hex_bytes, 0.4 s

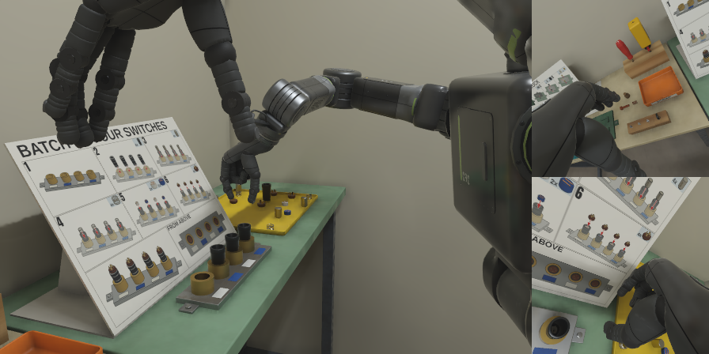R -57 238 879, 0 100 0, -82 0 57, 24, tips 15 19 124, 15 74 125, 6 43 74, -10 40 66, -21 39 60. L -73 32 314, 0 100 0, 99 0 -13, 96, tips 15 12 123, 21 -106 124, 4 -106 125, -13 -107 122, -28 -104 102. Base. Camera 343, 0 22 98, 100 2 0

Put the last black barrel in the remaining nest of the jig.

399A067FE800800800BD98008008008008008008008008008008008008008008008048037FE800800800000800800800800800800800800800800800800800800800800800800
